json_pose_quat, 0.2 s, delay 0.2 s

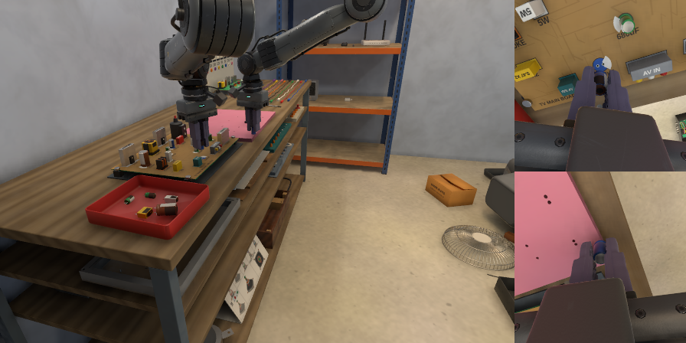R 203 -257 805, 0 0 -100, -97 23 0, 14. L 281 -12 829, 0 0 -100, -51 -86 0, 15. Base. Camera -109 737 1127, 26 -87 -43, -96 -28 -3
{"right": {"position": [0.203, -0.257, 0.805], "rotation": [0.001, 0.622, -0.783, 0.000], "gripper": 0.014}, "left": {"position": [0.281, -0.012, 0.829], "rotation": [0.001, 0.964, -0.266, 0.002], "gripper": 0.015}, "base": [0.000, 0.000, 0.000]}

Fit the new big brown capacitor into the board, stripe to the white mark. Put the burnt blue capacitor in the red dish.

{"right": {"position": [0.204, -0.257, 0.803], "rotation": [0.001, 0.622, -0.783, -0.001], "gripper": 0.028}, "left": {"gripper": 0.000}}
